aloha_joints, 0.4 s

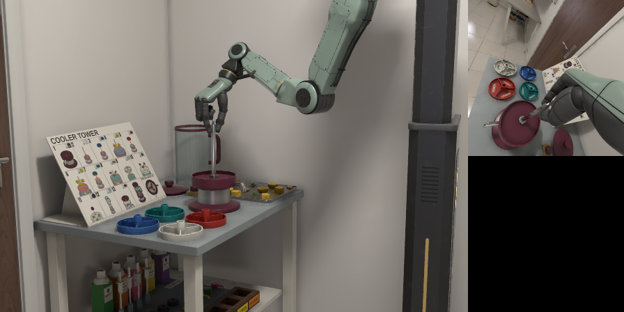R joints 27 20 96 37 -105 -64, 585 -119 269, 0 0 -100, 63 78 0, 2, tips 19 40 149, 21 70 151, 8 52 90, -13 49 79. Torso joints 833. Camera -238 1842 548, 35 -92 -17, -93 -36 -1
[0.473, 0.354, 1.684, 0.653, -1.827, -1.123, 0.02, 0.019, 0.040, 0.149, 0.021, 0.070, 0.151, 0.008, 0.052, 0.090, -0.013, 0.049, 0.079, 0.833]

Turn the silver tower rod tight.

[0.466, 0.294, 1.776, 0.591, -1.742, -0.947, 0.00, 0.021, 0.053, 0.144, 0.024, 0.057, 0.146, 0.008, 0.052, 0.084, -0.013, 0.049, 0.074, 0.832]
